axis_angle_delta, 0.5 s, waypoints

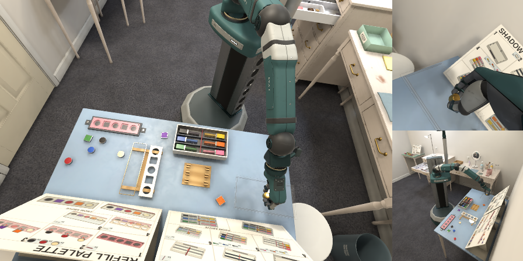R 457 659 878, 0 0 -100, 53 85 0, 16, tips 15 29 125, 21 59 125, 4 60 125. Base. Camera 790 572 1599, -35 -33 -88, -79 61 9

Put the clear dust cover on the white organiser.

position: 0.0 0.0 0.3; rotation: -0.97 0.18 -0.19 0.1; gripper: 0.1; thumb: 0.2 1.0 -0.3; index: 0.0 -0.7 -0.2; middle: 0.0 -0.2 -0.1
base: 0.0 0.0 0.0
